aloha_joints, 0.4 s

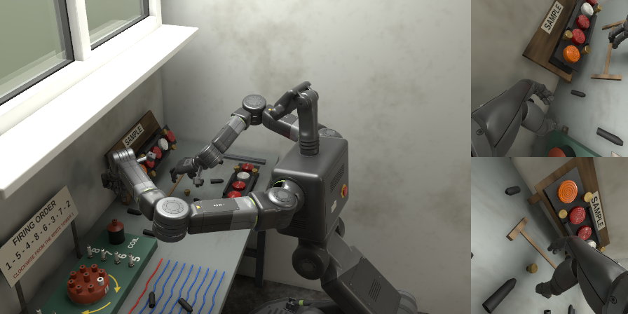R joints 107 12 -104 102 -130 89 -103, 535 -9 66, 16 -36 -92, 97 20 10, 78, tips 15 2 125, 23 95 126, 6 96 125, -10 40 66, -21 39 59. L joints 111 53 -95 83 97 -60 0, 616 275 152, 0 0 -100, -86 50 0, 35, tips 14 -22 124, 24 -72 126, 6 -72 125, -10 -40 66, -22 -39 59. Torso joints 194. Base. Camera -370 1334 1132, 39 -77 -51, -88 -47 2
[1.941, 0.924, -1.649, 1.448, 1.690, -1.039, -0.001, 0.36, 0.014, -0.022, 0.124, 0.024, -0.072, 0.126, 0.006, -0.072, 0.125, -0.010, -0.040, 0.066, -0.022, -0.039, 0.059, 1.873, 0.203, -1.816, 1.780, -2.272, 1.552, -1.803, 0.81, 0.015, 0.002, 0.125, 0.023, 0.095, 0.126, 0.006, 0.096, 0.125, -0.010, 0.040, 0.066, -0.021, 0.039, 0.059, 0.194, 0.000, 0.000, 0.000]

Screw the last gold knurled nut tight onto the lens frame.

[1.941, 0.924, -1.649, 1.448, 1.690, -1.038, -0.001, 0.37, 0.015, -0.022, 0.124, 0.024, -0.072, 0.126, 0.006, -0.071, 0.126, -0.010, -0.040, 0.066, -0.021, -0.039, 0.059, 1.840, 0.252, -1.773, 1.785, -2.255, 1.516, -1.731, 0.46, 0.015, 0.019, 0.124, 0.023, 0.077, 0.125, 0.006, 0.076, 0.125, -0.010, 0.040, 0.066, -0.021, 0.039, 0.059, 0.194, 0.000, 0.000, 0.000]
